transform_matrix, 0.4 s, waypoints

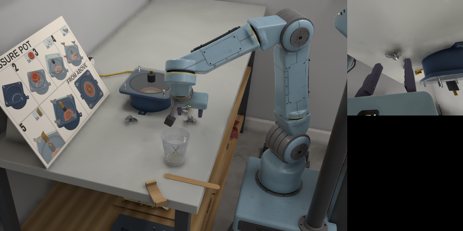R 395 135 47, 6 -42 -91, 99 14 1, 51. Camera 132 1173 732, 22 -81 -55, -96 -29 3
matrix: -0.124 0.990 0.064 0.395 0.899 0.139 -0.416 0.135 -0.420 0.006 -0.907 0.047; gripper: 0.051

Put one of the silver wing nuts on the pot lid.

matrix: -0.139 0.988 0.071 0.390 0.897 0.156 -0.414 0.122 -0.420 0.006 -0.907 0.013
